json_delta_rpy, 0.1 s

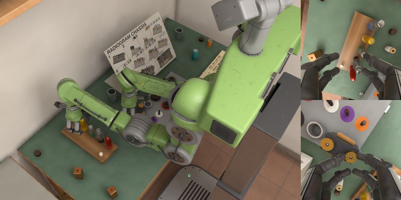R 447 66 124, 0 0 -100, -53 85 1, 19, tips 18 -17 147, 18 18 147, -18 10 144, -18 -8 144. L 551 282 184, 0 -1 -100, 33 -94 0, 50, tips 18 33 147, 18 -33 147, -18 -33 147, -18 33 147. Base. Camera -115 659 1341, 35 -47 -81, -79 -61 1

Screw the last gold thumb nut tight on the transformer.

{"right": {"position": {"x": 0.6, "y": -3.2, "z": -0.2}, "rotation": {"roll": 0.1, "pitch": -0.2, "yaw": -11.6}, "grip": 0.04}}
